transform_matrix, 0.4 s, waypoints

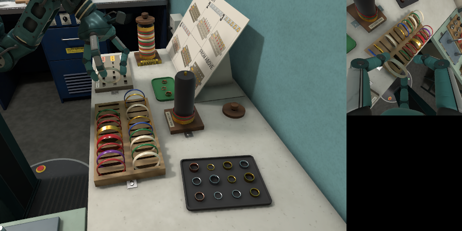R 408 -86 973, 17 -55 -82, -89 -44 11, 64, tips 0 -45 152, 28 16 151, -38 22 152. Base. Camera 536 -700 1325, 7 76 -64, 100 -8 1
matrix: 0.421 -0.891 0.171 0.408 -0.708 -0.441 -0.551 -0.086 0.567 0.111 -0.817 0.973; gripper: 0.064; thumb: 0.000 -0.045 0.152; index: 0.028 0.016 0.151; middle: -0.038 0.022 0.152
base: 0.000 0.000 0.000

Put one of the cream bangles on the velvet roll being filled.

matrix: 0.375 -0.915 0.148 0.478 -0.895 -0.399 -0.200 -0.113 0.242 -0.057 -0.969 1.004; gripper: 0.050; thumb: 0.000 -0.037 0.151; middle: -0.028 0.016 0.151
